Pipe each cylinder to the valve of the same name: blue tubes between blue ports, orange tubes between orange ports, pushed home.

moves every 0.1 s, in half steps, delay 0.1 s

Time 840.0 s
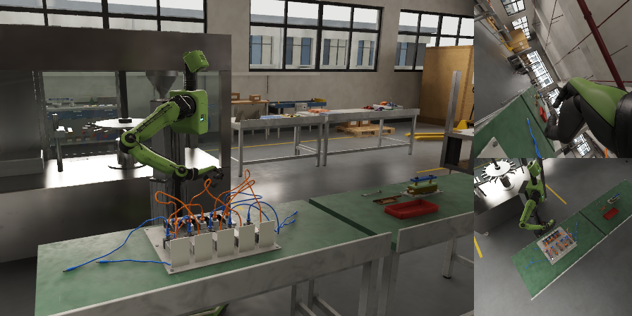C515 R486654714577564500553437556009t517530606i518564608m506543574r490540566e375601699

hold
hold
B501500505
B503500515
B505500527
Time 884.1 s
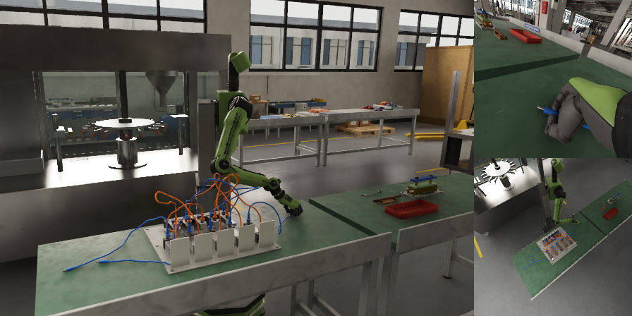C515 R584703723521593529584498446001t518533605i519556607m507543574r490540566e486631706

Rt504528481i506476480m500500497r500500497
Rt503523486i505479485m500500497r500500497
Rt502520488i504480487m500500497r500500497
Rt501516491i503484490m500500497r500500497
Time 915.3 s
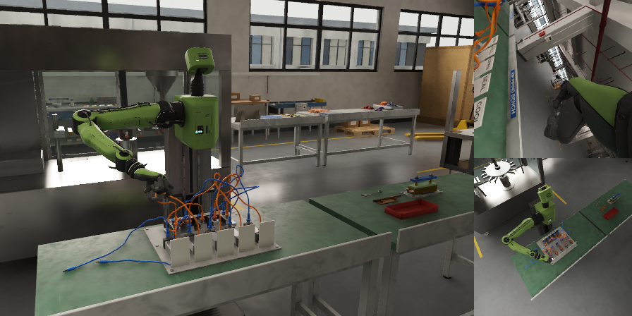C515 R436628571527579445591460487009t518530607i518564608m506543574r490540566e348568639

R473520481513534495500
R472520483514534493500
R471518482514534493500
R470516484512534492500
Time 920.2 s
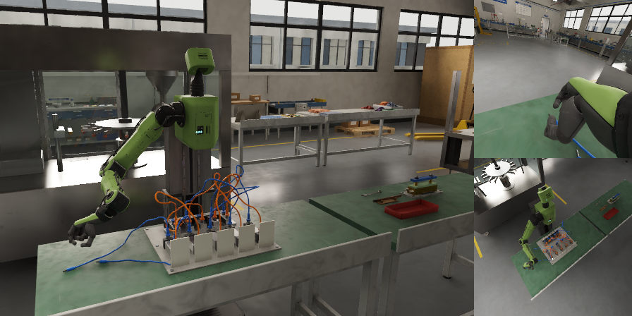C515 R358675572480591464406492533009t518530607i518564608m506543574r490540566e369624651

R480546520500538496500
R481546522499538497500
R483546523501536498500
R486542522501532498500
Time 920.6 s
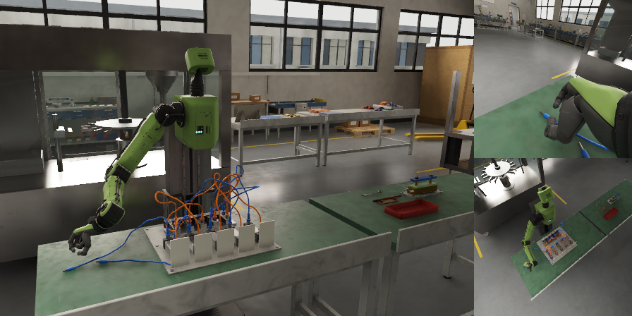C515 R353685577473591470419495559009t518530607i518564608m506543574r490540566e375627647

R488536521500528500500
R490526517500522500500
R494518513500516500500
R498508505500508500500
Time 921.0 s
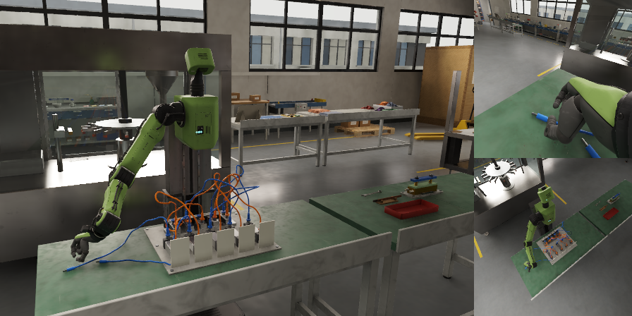C515 R350693581467592477433495574009t518530607i518564608m506543574r490540566e381629643

hold
hold
R492512494499500497500
R483526488498500495500
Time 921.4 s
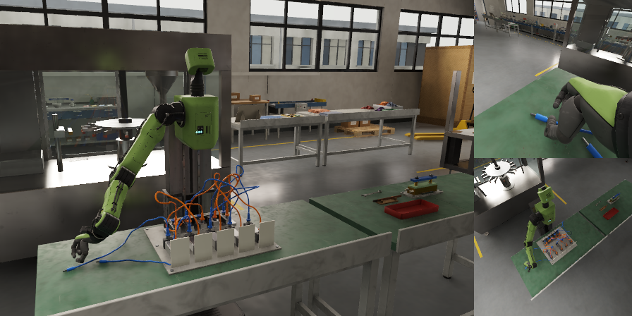C515 R349694581467592477434495575009t518530607i518564608m506543574r490540566e382629642

R484532486498500495500
R490528489499500493500
R495522496
R498516499500500496500
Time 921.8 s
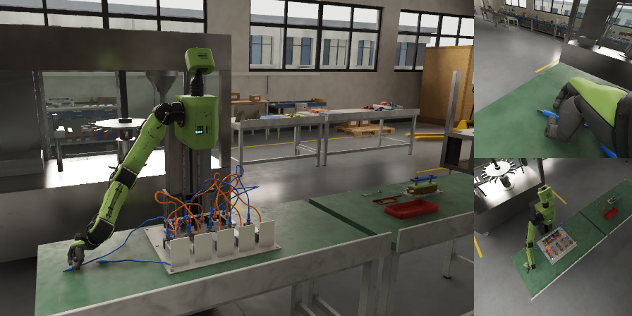C515 R347700579471593476434499575009t518530607i518564608m506543574r490540566e385628638

R500512500
R500508500
R500504500
hold
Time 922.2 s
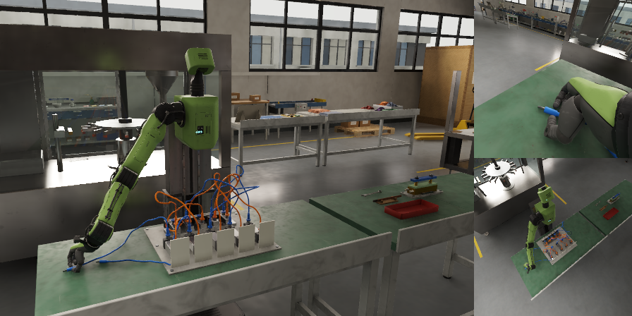C515 R347702579473593476434500575008t518530606i518564608m506543574r490540566e386628637

hold
Rt500505500i501495500
hold
Ri500495500
Ri500495500
Ri500495500
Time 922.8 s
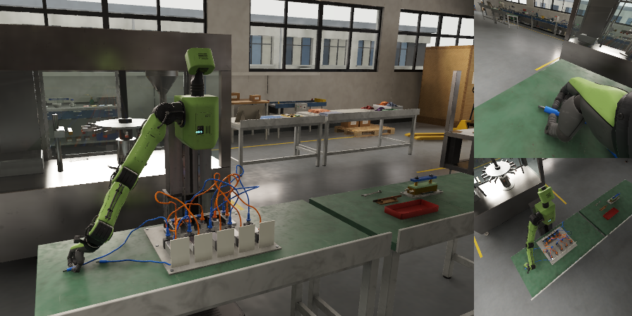C515 R347702578473593476434500575002t518534607i518559608m506543574r490540566e386628637

Rt500502498i501495497
Rt501514491i503486490m500500497r500500498
Rt503523484i505479483r500500497
Rt503519488i504483488m500500497r500500497
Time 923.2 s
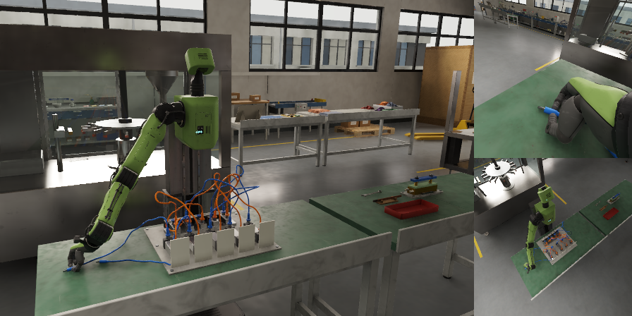C515 R347703579473593476434500575000t518535605i519556607m506543574r490541565e386628637

Rt502516491i503485491m500500497r500500497
Rt501512494i502488494m500500497r500500497
Rm500500497
Ri502487493m500500497r500501497
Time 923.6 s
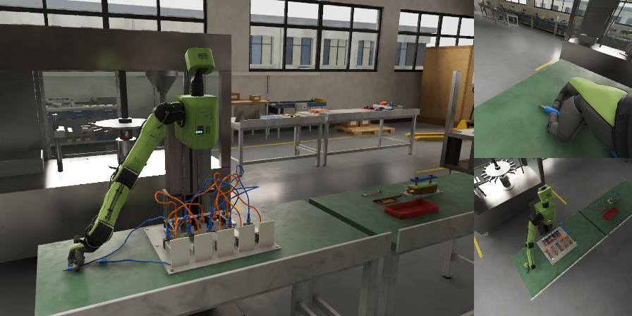C515 R347703579473593476434500575000t518536605i519556607m506543569r490541561e386628637

hold
Rt502512493m500500497r500501497
hold
hold
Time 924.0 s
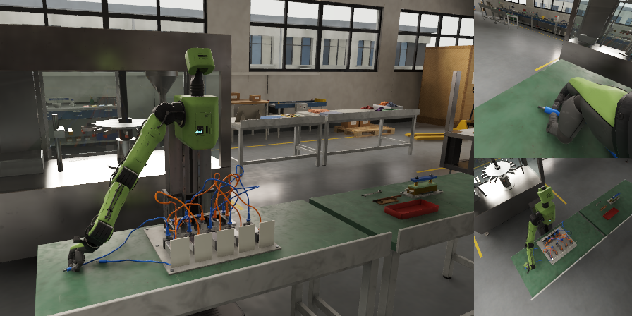C515 R347702579473593476434500575000t517536606i519556607m506543566r490542558e386628637

R502480501501500503500m500501498r500501499
R503458497504500506500
R512434483505490504500
R524420471505480502500
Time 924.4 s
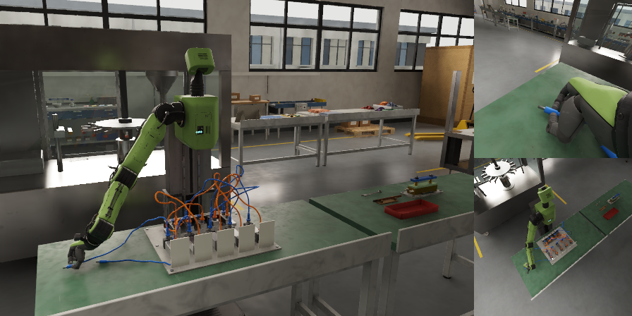C515 R347696578470593478433497574000t517536606i519556607m506544563r490543556e383627639

R532414464504472500500t503514492i503486492m500501500
R536412459504468500500t503517490i504484490
R538414460503466499500t503520487i504481487
R539414462500464500500t503522485i505479485
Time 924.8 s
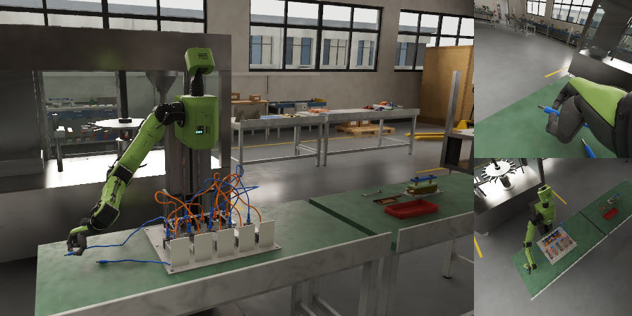C515 R355677569475594475419494558000t518536606i519556607m506545563r490543556e378625639

R537416466499464502500t504525482i506477482
R539418467499464502500t504527480i506475479
R538422469497464503500
R537426471494464504500
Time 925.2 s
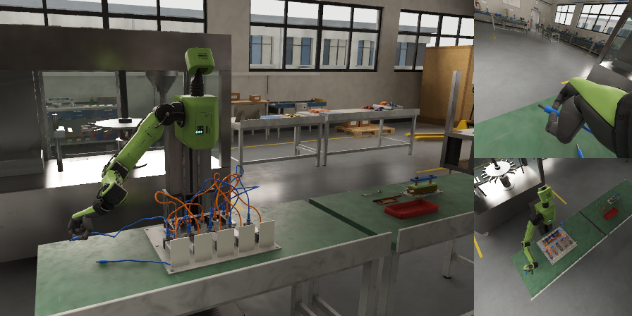C515 R363659562482593468406493533000t518536605i519556607m506545563r490543556e374621639

R536428472493466506500
R538432473493466506500
R540436474491466505500
R540440474491466505500
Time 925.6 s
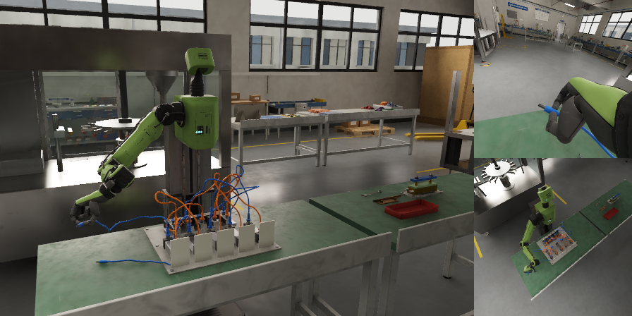C515 R372643555488591459401490508000t518537605i519556608m506545563r490543556e371617638

R540444474490466507500
R544446476489464506500
R546450477489466506500
R546454477489466506500
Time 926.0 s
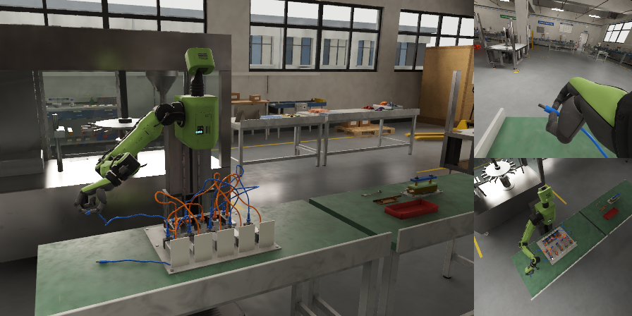C515 R381631549496587450403485483000t518537605i519556608m506545563r490543556e369615637

R550456476489466506500
R552460477489466506500
R551464479487466505500
R553466480487466505500
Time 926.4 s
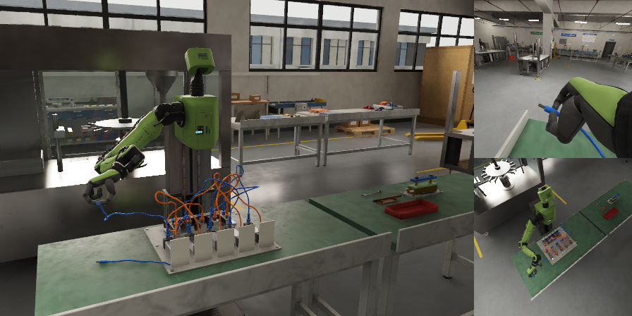C515 R392621544505582443411478460000t518537605i519556608m506545563r490543556e369615636

R555468481487466505500
R555468479485468504500
R557468480483468503500
R558470482482468505500
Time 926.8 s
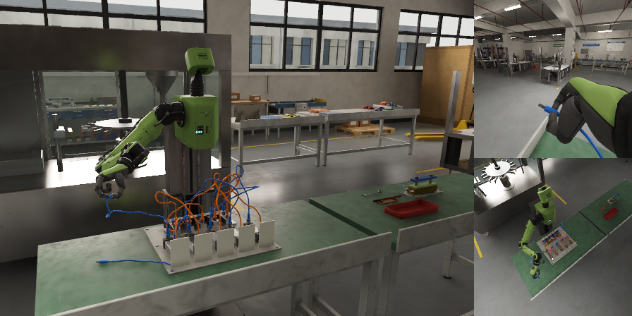C515 R402614540515577438423470444000t518537605i519556608m506545563r490543556e370615636

R556470483482468505500
R556468483480468504500
R557468486480470504500
R556468488480472504500
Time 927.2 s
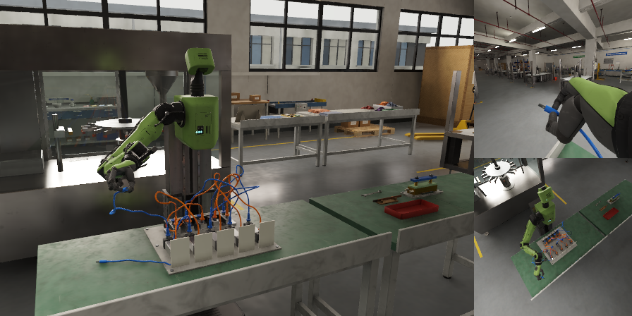C515 R415607535528569433439459432000t518537605i519556608m506545563r490543556e373617635

R551470490479474504500
R543474493481478503500
R532482497487484501500
R521488496491488500500
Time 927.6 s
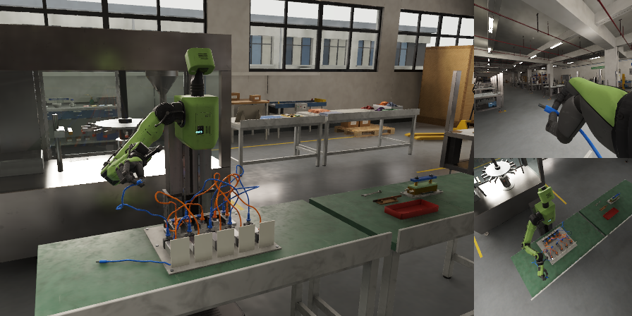C515 R428600533540559430455446429000t518537605i519556608m506545563r490543556e377620634

R512494499
R504496500498498499500
hold
hold
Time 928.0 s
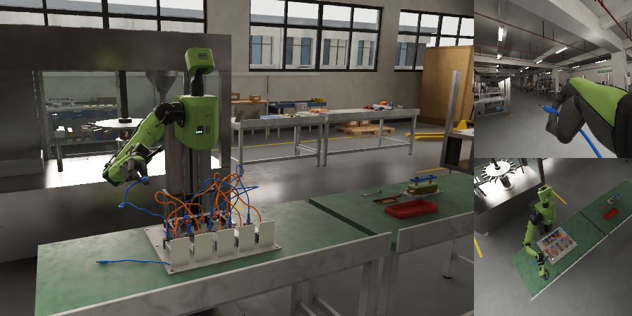C515 R430598532542557429458443429000t518537605i519556608m506545563r490543556e377620634

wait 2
R500502500
R500504500
hold
R502500501
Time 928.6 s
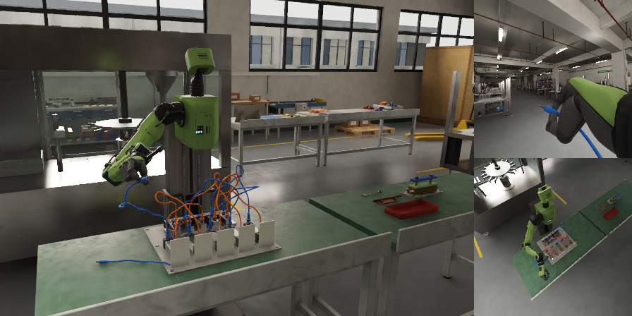C515 R430599532542557429458443429000t519537605i519556608m506545563r490543556e377620634

hold
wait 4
B499500501
B493500508
B483500519
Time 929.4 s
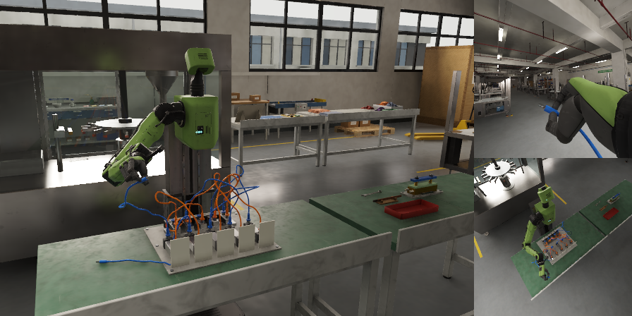C515 R430599532543557430458443429000t519537605i519556608m506545563r490543556e377620635

R500498504 B472499531
R501496507 B462499542
B454498551
R500498504 B447497559
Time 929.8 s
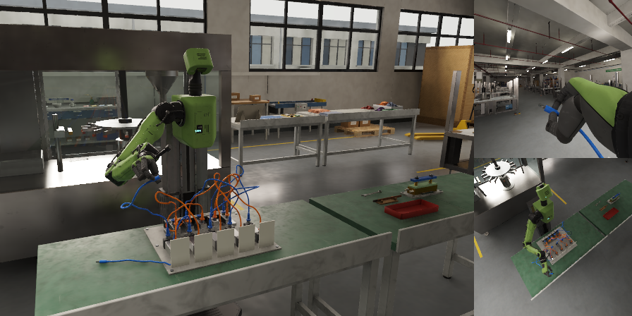C515 R443599543550557434466444425000t519537605i519556608m506545563r490543556e381621640

B441496565
R499498502 B437496568
B434496571
B434496572
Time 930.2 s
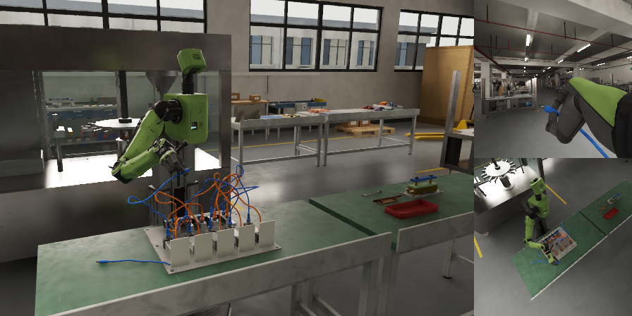C515 R463599564560557444480444420000t519537605i519556608m506545563r490543556e384621647

R499500502500498500500t503525482 B435495572
R501502498t503522485i505478482m500500499r500501499 B438496569
Rt502518489i504481486m500501497r500501498 B442496562
Rt501514492i503485489 B449497555
